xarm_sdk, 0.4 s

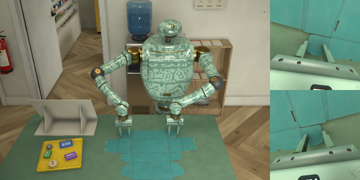R 434 -298 798, 6 5 -100, 5 -100 -5, 46. L 417 30 798, 7 -6 -100, 6 -100 6, 46. Base. Camera 1961 -135 2002, -87 -5 -49, -4 100 -3
right.set_servo_cartesian([434.1, -298.1, 797.5, -177.1, -3.5, 2.8])
right.set_gripper_position(356)
left.set_servo_cartesian([416.6, 30.3, 797.7, 176.5, -3.6, 3.4])
left.set_gripper_position(356)
base.move(0.0, 0.0, 0.0)

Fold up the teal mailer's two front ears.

right.set_servo_cartesian([430.3, -289.0, 799.0, -176.5, -3.6, 2.8])
right.set_gripper_position(348)
left.set_servo_cartesian([413.6, 31.5, 799.4, 175.6, -3.7, 3.5])
left.set_gripper_position(348)
base.move(0.0, 0.1, 0.0)
